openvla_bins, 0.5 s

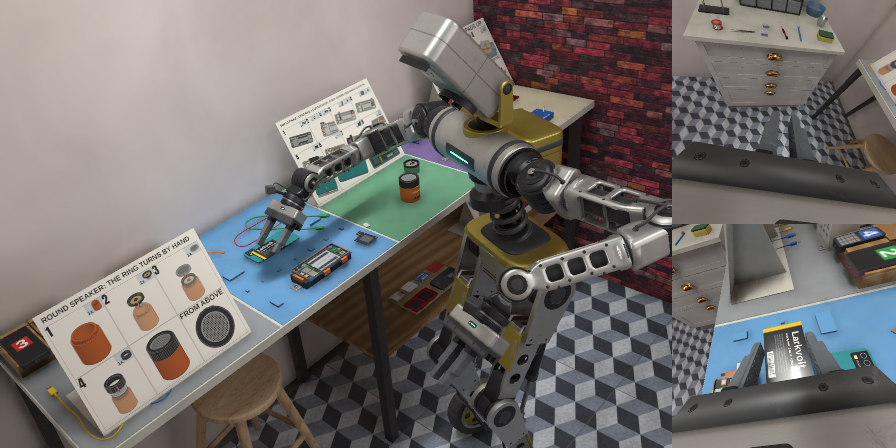R -186 59 1897, -48 87 -11, -70 -30 64, 58. L 188 270 1218, -62 79 3, -49 -41 77, 14. Base. Camera 1125, -13 -84 -53

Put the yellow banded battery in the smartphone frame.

214 124 123 127 129 128 125 128 128 128 128 128 128 33 128 128 128
